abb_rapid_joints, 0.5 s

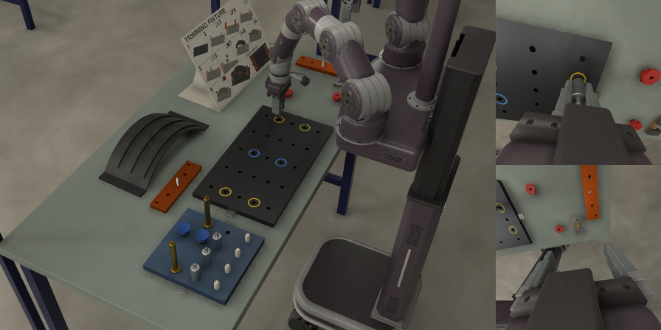R joints 44 5 29 106 0 40 -44, 301 -424 301, 0 0 -100, 0 -100 0, 94. L joints -39 61 19 70 0 30 39, 425 -103 72, 0 0 -100, 0 -100 0, 24. Torso joints 839. Base. Camera -200 1361 1320, 33 -64 -69, -89 -45 0
T_ROB_R: MoveAbsJ [44.1,5.2,29.3,105.6,-0.3,39.5,-44.0], vmax, fine, tool0;
T_ROB_R: g_MoveTo 94.0;
T_ROB_L: MoveAbsJ [-38.7,60.8,19.0,70.5,0.0,29.8,38.5], vmax, fine, tool0;
T_ROB_L: g_MoveTo 24.2;
Set_torso [838.7];
Set_base [0.0,0.0,0.0];

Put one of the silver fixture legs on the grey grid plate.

T_ROB_L: MoveAbsJ [-38.9,62.5,19.5,69.7,0.0,28.1,38.8], vmax, fine, tool0;
T_ROB_L: g_MoveTo 13.8;
